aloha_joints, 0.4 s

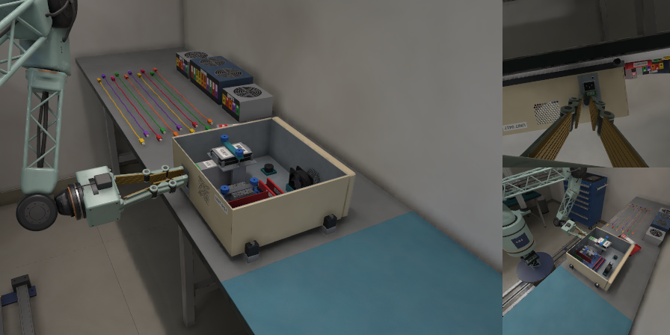R joints -57 73 138 -119 106 -136, 603 359 892, 100 0 -1, 0 95 30, 19. Torso joints 149. Base. Camera 282 -554 1512, 44 73 -52, 87 -49 5
[-0.992, 1.281, 2.406, -2.080, 1.852, -2.368, 0.11, 0.149, 0.000, 0.000, 0.000]

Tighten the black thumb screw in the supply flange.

[-0.989, 1.285, 2.408, -2.085, 1.864, -2.865, 0.05, 0.149, 0.000, 0.000, 0.000]
